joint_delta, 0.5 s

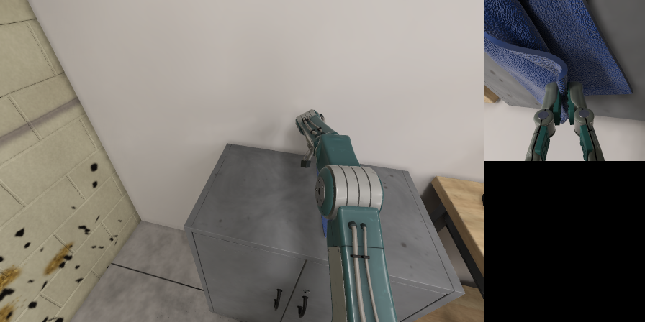R joints -12 55 51 -31 80 45, 689 39 71, 4 -51 -86, 44 78 -45, 4. Base. Camera 24 179 612, 73 21 -65, 28 -96 0

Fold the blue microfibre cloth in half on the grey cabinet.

R493519496499487519525 B500500500
